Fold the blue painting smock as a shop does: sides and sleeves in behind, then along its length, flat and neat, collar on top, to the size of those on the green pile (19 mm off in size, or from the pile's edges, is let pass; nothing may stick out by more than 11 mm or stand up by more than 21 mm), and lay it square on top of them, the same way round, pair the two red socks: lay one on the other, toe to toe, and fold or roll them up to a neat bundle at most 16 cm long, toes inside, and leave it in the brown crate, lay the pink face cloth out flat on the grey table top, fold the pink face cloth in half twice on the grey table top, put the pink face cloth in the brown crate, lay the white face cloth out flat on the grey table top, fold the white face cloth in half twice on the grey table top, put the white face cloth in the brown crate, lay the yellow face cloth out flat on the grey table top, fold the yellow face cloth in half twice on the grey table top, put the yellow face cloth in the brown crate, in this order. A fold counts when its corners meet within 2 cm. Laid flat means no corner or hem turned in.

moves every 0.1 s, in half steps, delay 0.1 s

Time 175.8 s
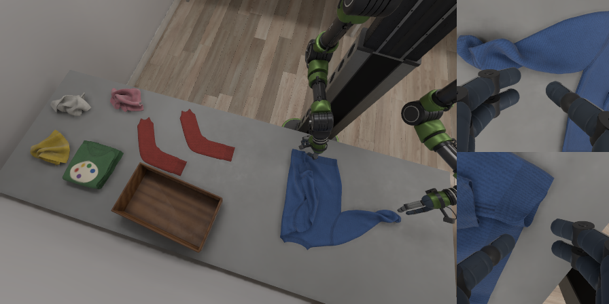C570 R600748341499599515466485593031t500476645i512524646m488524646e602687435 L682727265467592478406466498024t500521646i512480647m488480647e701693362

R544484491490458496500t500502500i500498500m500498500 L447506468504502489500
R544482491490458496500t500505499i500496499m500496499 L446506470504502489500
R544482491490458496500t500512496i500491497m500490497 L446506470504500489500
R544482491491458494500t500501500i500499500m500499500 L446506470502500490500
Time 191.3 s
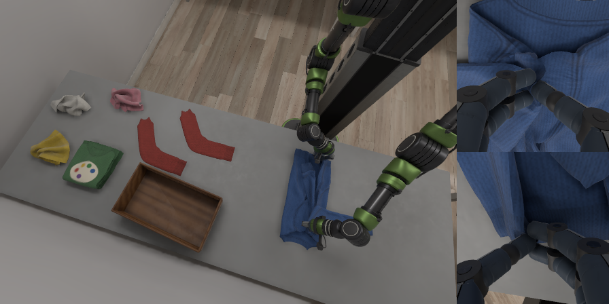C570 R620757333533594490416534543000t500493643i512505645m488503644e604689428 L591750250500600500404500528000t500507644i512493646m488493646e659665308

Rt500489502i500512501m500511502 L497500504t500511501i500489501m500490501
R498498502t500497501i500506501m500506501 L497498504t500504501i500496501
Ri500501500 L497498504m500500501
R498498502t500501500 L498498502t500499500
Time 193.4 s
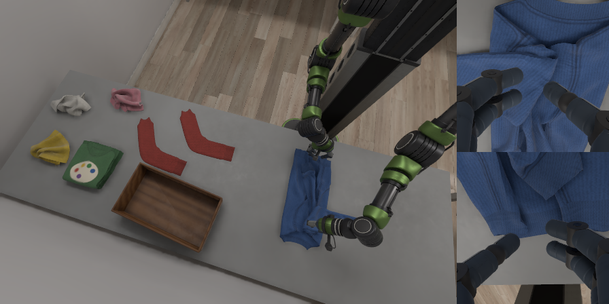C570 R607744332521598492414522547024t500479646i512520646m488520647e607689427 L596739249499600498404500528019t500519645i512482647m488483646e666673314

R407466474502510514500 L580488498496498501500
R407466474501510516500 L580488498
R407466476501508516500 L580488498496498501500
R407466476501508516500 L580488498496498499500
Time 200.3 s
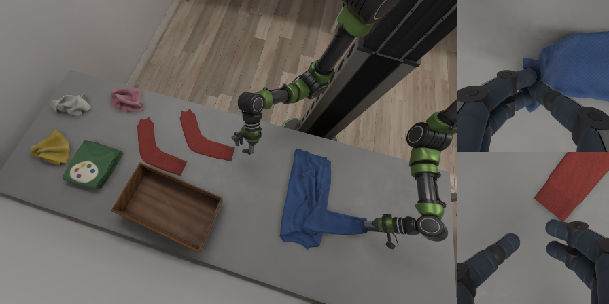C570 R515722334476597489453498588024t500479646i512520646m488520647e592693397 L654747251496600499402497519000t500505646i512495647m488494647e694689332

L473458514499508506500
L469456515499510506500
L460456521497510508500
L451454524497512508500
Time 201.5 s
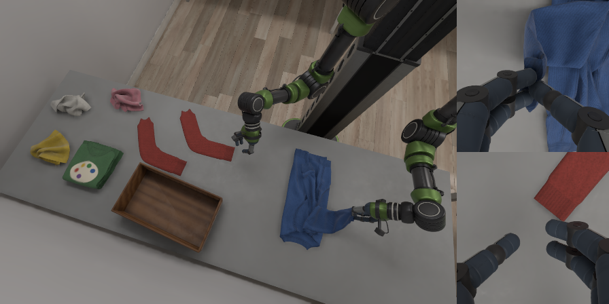C570 R515722334476597489453498588024t500479646i512520646m488520647e592693397 L629723262483598496408486538000t500505646i512495647m488494647e689689335

L442470533499512508500
L439480534501512508500
L439484534499510508500
L439486534499510508500
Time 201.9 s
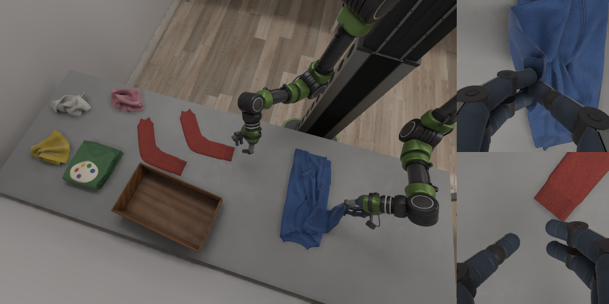C570 R515722334476597489453498588024t500479646i512520646m488520647e592693397 L618717267479598496412483545000t500505646i512495647m488494647e687688334

L437486536499512508500
L437486536499512508500
L437484536499512508500
L437484536499510508500
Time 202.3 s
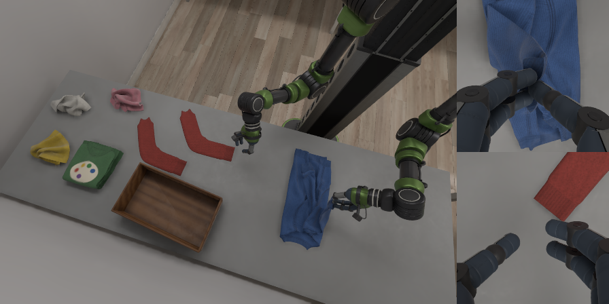C570 R515722334476597489453498588024t500479646i512520646m488520647e592693397 L606715273474597496416480551000t500505646i512495647m488494647e683688335

L439484536501510508500
L443492535501510506500
L450502532501510506500
L454512531501508506500
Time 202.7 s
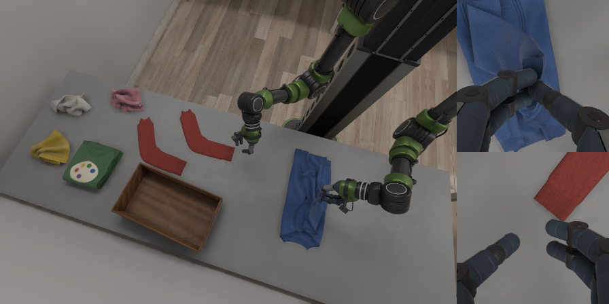C570 R515722334476597489453498588024t500479646i512520646m488520647e592693397 L594713279470595498421476556000t500505646i512495647m488494647e679687334

L458514531501508506500
L460516532501508504500
L460516532499508504500
L460518532499508504500
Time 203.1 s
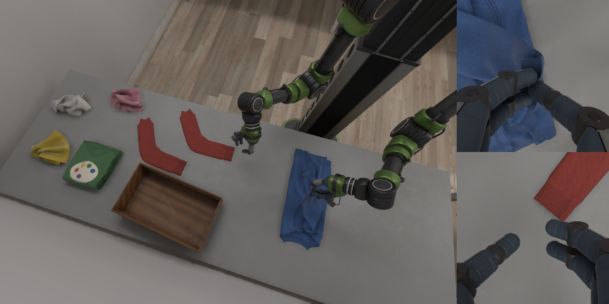C570 R515722334476597489453498588024t500479646i512520646m488520647e592693397 L586715285467594500424474560000t500505646i512495647m488494647e676686335

L458518531501508504500
L458516531501508504500
L458516531501508504500
L460516532501506504500
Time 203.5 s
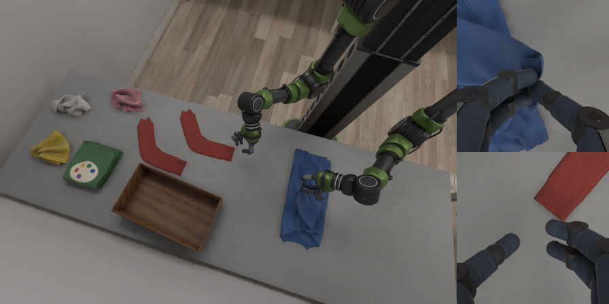C570 R515722334476597489453498588024t500479646i512520646m488520647e592693397 L578719290466594502428472564000t500505646i512495647m488494647e673685335

L460518532501506504500
L462520530499506504500
L469522527499508504500
L475526526501506504500
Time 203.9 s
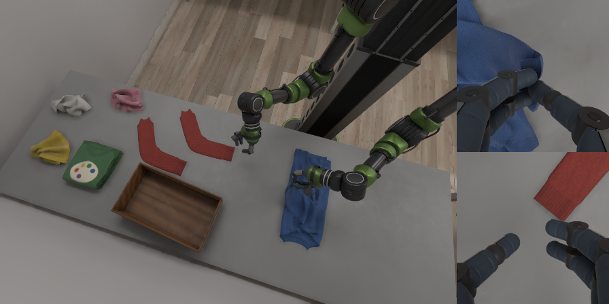C570 R515722334476597489453498588024t500479646i512520646m488520647e592693397 L570722295464593504431470566000t500504646i512495647m488494647e670684335

L479530527501506504500
L479530527501506504500
L479530527501506504500
L477528527501506504500
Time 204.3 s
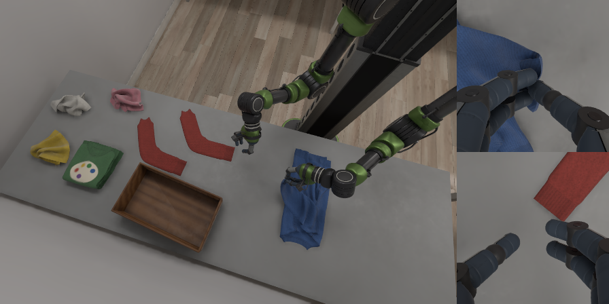C570 R515722334476597489453498588024t500479646i512520646m488520647e592693397 L565728300462592506435469569000t500504646i512495647m488494647e668684336

L479530527
L482522521500504502500
L492512513
hold
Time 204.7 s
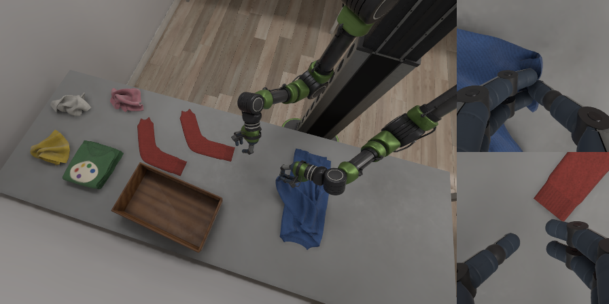C570 R515722334476597489453498588024t500479646i512520646m488520647e592693397 L561733304461592508437467571000t500504645i512495647m488494647e666683336

hold
hold
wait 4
L503504507
L502510514
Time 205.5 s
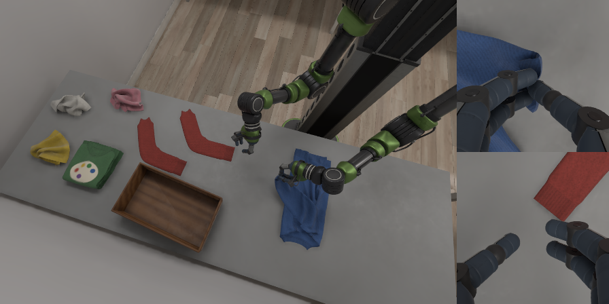C570 R515722334476597489453498588024t500479646i512520646m488520647e592693397 L560734305461592508438467571000t500504645i512495647m488494647e665683336

L501514518
L501514520
L501512520
L501512520
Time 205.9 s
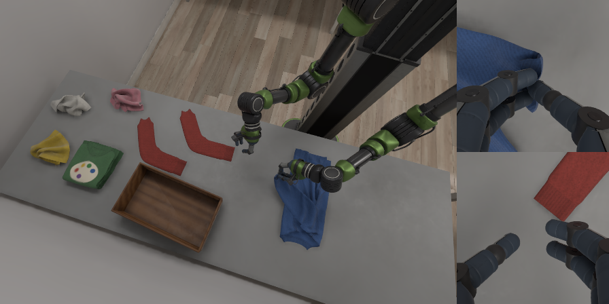C570 R515722334476597489453498588024t500479646i512520646m488520647e592693397 L560736307461592508438467571000t500504645i512495647m488494647e666683337

L501512520
L503514519
L504516521
L504516521
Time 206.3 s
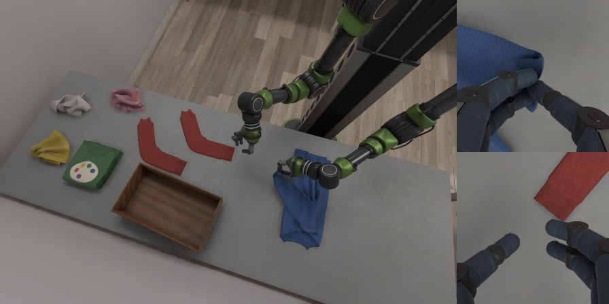C570 R515722334476597489453498588024t500479646i512520646m488520647e592693397 L560739311461592508438467571000t500504645i512495647m488494647e666684339

L504516523
L504516521
L506516521
L506516521
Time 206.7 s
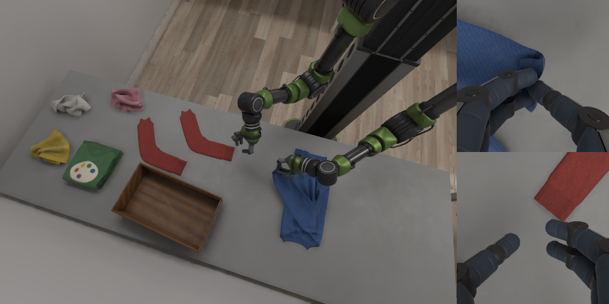C570 R515722334476597489453498588024t500479646i512520646m488520647e592693397 L560742315461592508438467571000t500504645i512495647m488494647e668685341

L506510515
hold
hold
hold
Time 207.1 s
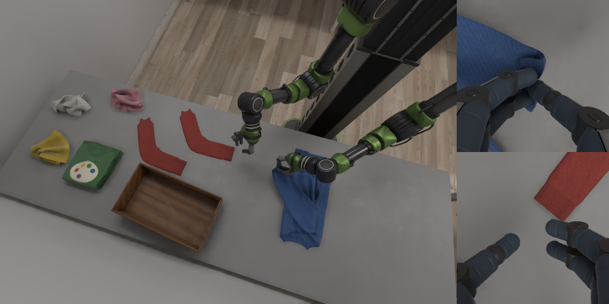C570 R515722334476597489453498588024t500479646i512520646m488520647e592693397 L561744317461592508438467571000t500504645i512495647m488494647e669686342

L511490504500496500500
L522482504500490498500
L530474505498486498500
L530474505498484498500
L530472505498484498500
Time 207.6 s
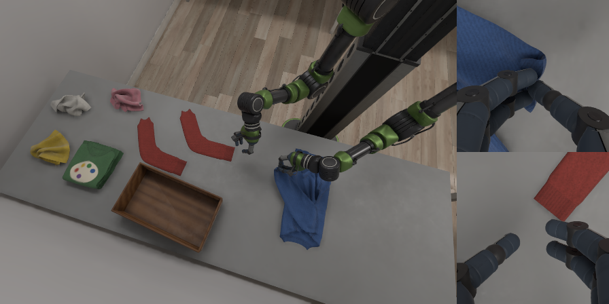C570 R515722334476597489453498588024t500479646i512520646m488520647e592693397 L564742318461592506434468568000t500504645i512495647m488494647e672687344

L530474505498484498500
L532480503499484496500
L535484500498482498500
L535486498498482498500
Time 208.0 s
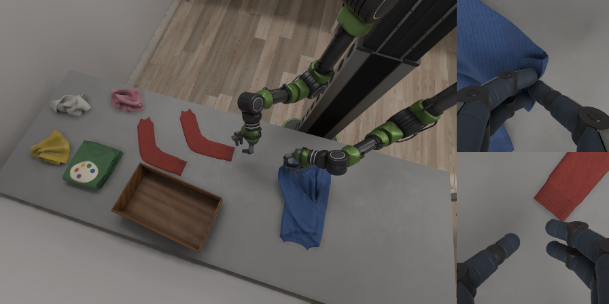C570 R515722334476597489453498588024t500479646i512520646m488520647e592693397 L569737318463593501427470561000t500504645i512495647m488494647e679690348

L537486498498482498500
L535486498498482498500
L535488500498480498500
L535488500498480498500
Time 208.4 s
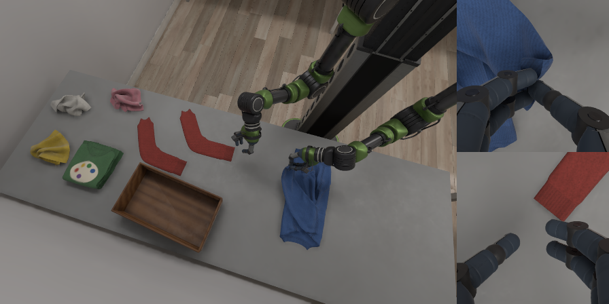C570 R515722334476597489453498588024t500479646i512520646m488520647e592693397 L575735318464593496420472553000t500504646i512495647m488494647e685691352

L535488500498480498500
L537488498498480498500
L537488498500482498500
L537496498500482498500
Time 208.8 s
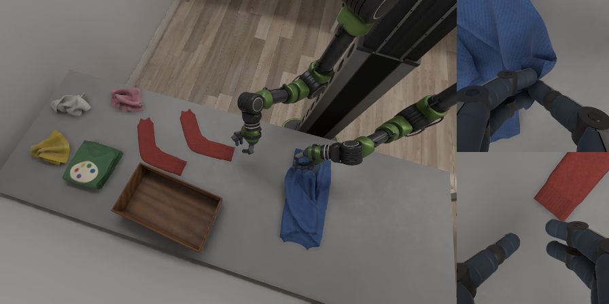C570 R515722334476597489453498588024t500479646i512520646m488520647e592693397 L581733317466594491414473543000t500504646i512495647m488494647e691693355

L535502498500482500500
L535508498500480500500
L535510498500480500500
L535510498500480500500
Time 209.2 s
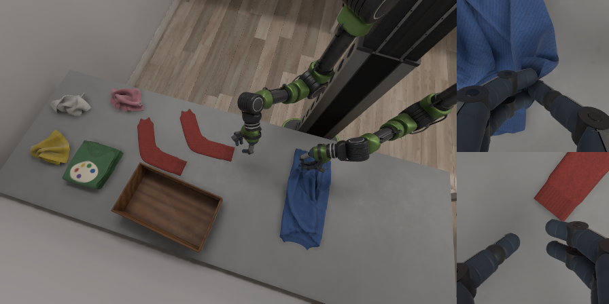C570 R515722334476597489453498588024t500479646i512520646m488520647e592693397 L587733317468594488409474532000t500504646i512495647m488494647e697693358

L535510498500482500500
L535510496500482500500
L535510496500482500500
L535510498500480502500
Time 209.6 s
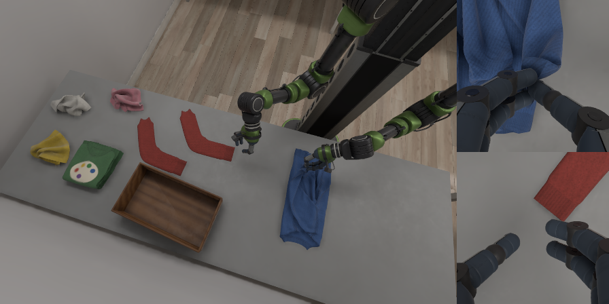C570 R515722334476597489453498588024t500479646i512520646m488520647e592693397 L594736316470594484406474520000t500504645i512495647m488494647e704693362

L535512498500480502500
L533516498500482502500
L531520497498484502500
L531526497498486502500
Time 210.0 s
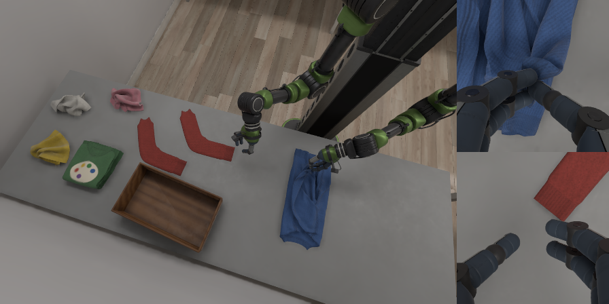C570 R515722334476597489453498588024t500479646i512520646m488520647e592693397 L599738315471594481404473510000t500504645i512495647m488494647e708693364

L531526499498486502500
L531526499498486502500
L529526497498486502500
L529528497498486502500
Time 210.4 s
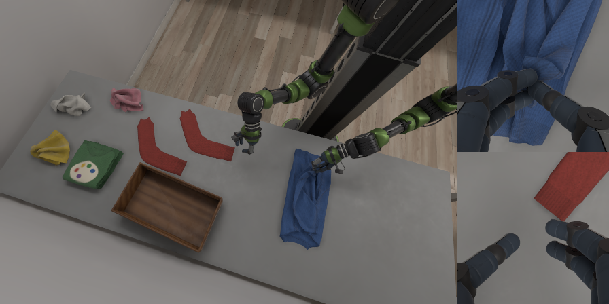C570 R515722334476597489453498588024t500479646i512520646m488520647e592693397 L605743314473593477404472501000t500504645i512495647m488494647e714692367

L529526499498488502500
L520518499498492502500
L510508500500496502500
hold
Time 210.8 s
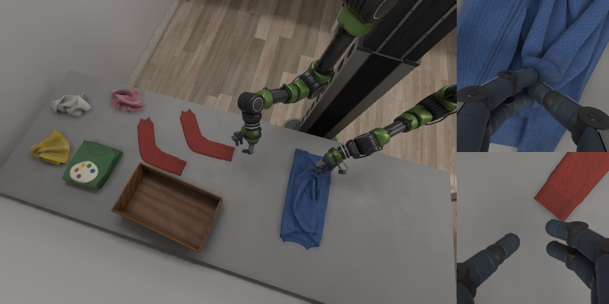C570 R515722334476597489453498588024t500479646i512520646m488520647e592693397 L608747314473593474404471495000t500504645i512495647m488494647e717692368

hold
L502498502
hold
hold
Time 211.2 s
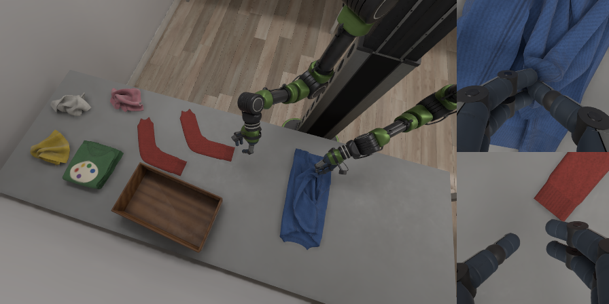C570 R515722334476597489453498588024t500479646i512520646m488520647e592693397 L609747314473593474405471494000t500504645i512495647m488494647e717692368

hold
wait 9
L508502501500498500500
L514504500
L518506501502496500500
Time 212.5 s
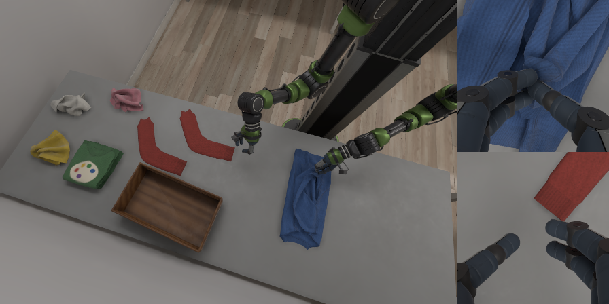C570 R515722334476597489453498588024t500479646i512520646m488520647e592693397 L609747314473593474405471494000t500504645i512495647m488494647e717692369

L518504501502496502500
L520506501
L520506501500496502500
L518510503
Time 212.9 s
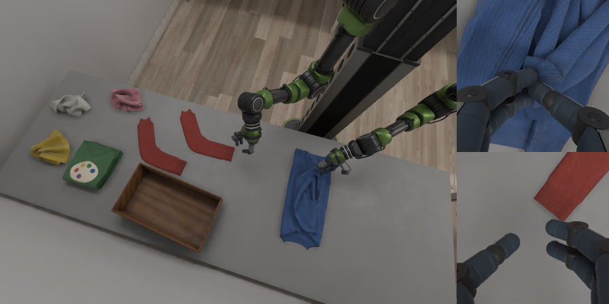C570 R515722334476597489453498588024t500479646i512520646m488520647e592693397 L612749314473593474405470492000t500504645i512495647m488494647e720691371

L516514503
L515518505502498500500
L514518502
L510512502500498500500
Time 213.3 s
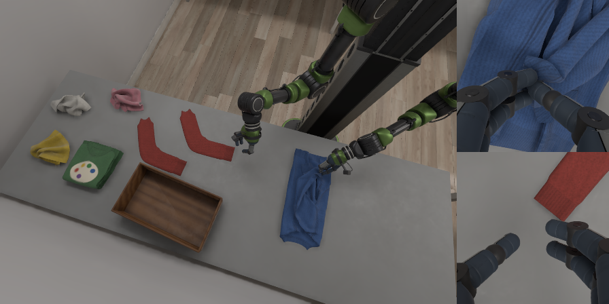C570 R515722334476597489453498588024t500479646i512520646m488520647e592693397 L615751314473593474405470490000t500504645i512495647m488494647e721690371

hold
hold
hold
hold
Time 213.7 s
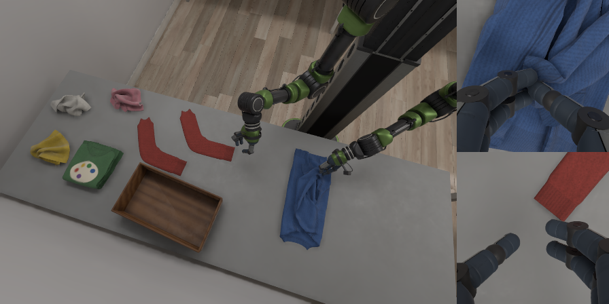C570 R515722334476597489453498588024t500479646i512520646m488520647e592693397 L616753314473593474405470489000t500504645i512495647m488494647e722690372

hold
L504498503t500474484i500520489m500522489
L506498503t500485491i500511494m500512493
L508500503502500500500t500505498i500494498m500496498
L508500503t500516500i500487499m500487499
L508500503502500498500t500519501i500484500m500484500
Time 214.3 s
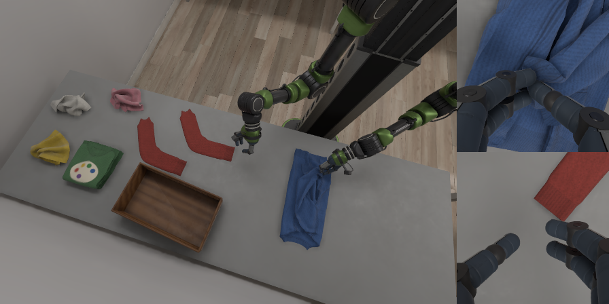C570 R515722334476597489453498588024t500479646i512520646m488520647e592693397 L617753315473593475405470489000t500508644i512491645m488491646e722690372

L508498503t500517501i500485501m500485501
L508498503t500508501i500492501m500493501
L508498503t500502500m500498500
L508500503500500498500
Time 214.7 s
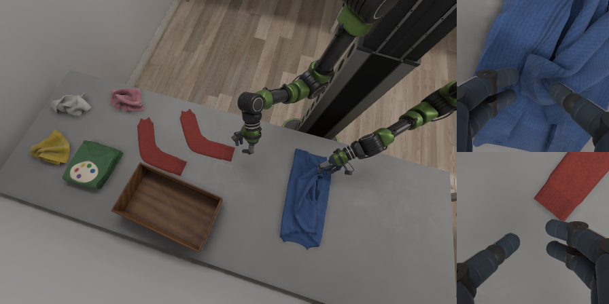C570 R515722334476597489453498588024t500479646i512520646m488520647e592693397 L617753315474593475405471489029t500524646i512478646m488477647e723690372

L510500504
L510500504
L508500503
L508500503502500498500
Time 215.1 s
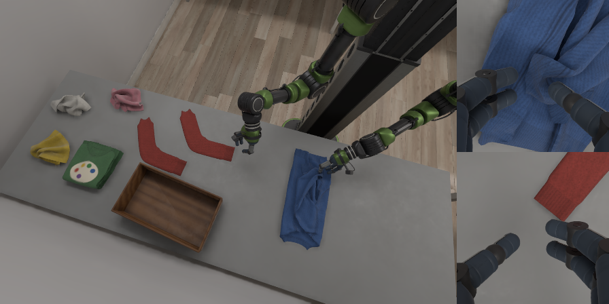C570 R515722334476597489453498588024t500479646i512520646m488520647e592693397 L619753315475594476405471489029t500523646i512478647m488478647e723690373

L508498503
L506498503
hold
hold
L507498505503500496500
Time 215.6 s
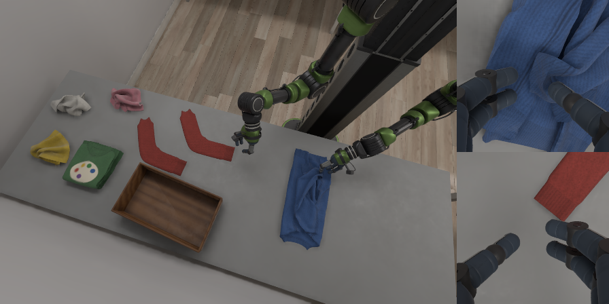C570 R515722334476597489453498588024t500479646i512520646m488520647e592693397 L620753316475594477405472489029t500523646i512478647m488478647e724690373

L511496508505500493500
L514494511510500492500
L515492509510500492500
L511482506508502491500
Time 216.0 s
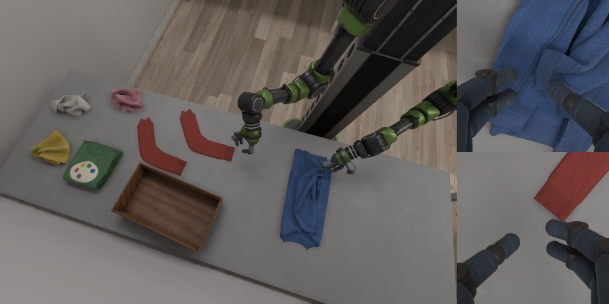C570 R515722334476597489453498588024t500479646i512520646m488520647e592693397 L622752317480596481403477488029t500523645i512478647m488478647e723690374

L508470501
L504460499503504494500
L505458497503506494500
L503458496503506494500
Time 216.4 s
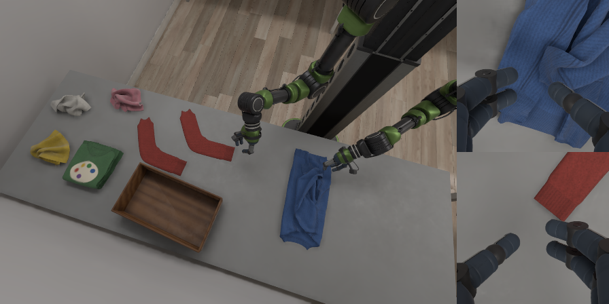C570 R515722334476597489453498588024t500479646i512520646m488520647e592693397 L623747317483597484402481489029t500523645i512478647m488478647e723690374

L501460492503506494500
L498462465501510494500
L491462434499514496500
L489464411499516496500
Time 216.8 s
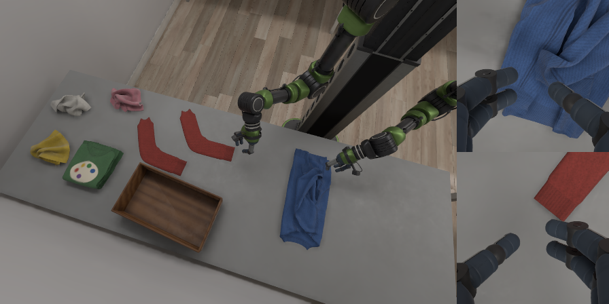C570 R515722334476597489453498588024t500479646i512520646m488520647e592693397 L623740313485598486401484494029t500523645i512478647m488478647e720691373

L488466405499518494500
L488466403497518493500
L488464403497518493500
L488464403497518493500
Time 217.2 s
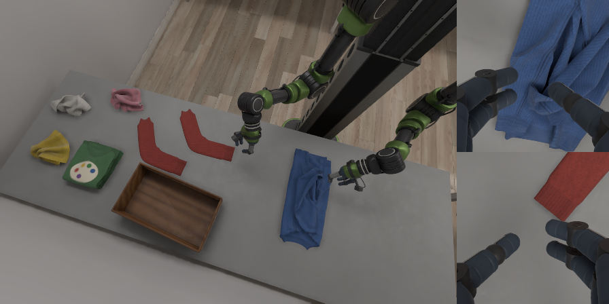C570 R515722334476597489453498588024t500479646i512520646m488520647e592693397 L620734296487598486401488505029t500523645i512478647m488478647e707693366

L488464405497518493500
L488466405497518493500
L489466409497518495500
L492476438
